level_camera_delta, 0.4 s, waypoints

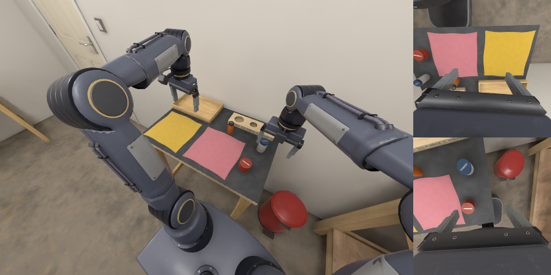R 263 441 317, 0 100 0, 79 0 -61, 110. L -92 362 493, 0 100 0, -79 0 61, 110. Base. Head 37 50. Camera 618, 0 77 64, 100 0 0

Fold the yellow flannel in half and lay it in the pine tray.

R499501501500500500500 L499501502500500500500 B498619515
